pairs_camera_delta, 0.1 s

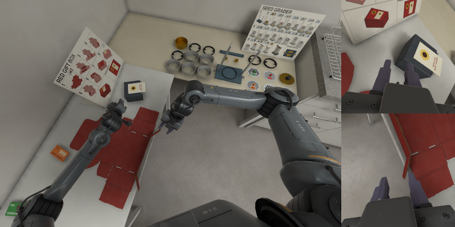R -31 82 688, -42 54 73, -83 -55 -7, 40. L -305 -62 751, -20 -50 84, 85 -52 -11, 30. Base. Camera 807, 0 -36 -93

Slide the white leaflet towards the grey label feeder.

R: position x=+0 y=+0 z=+0 | L: position x=-4 y=+1 z=+0 rotation rx=+0.5 ry=+0.2 rz=+0.5 | base forward=+0 left=+0 turn_left=+0.0
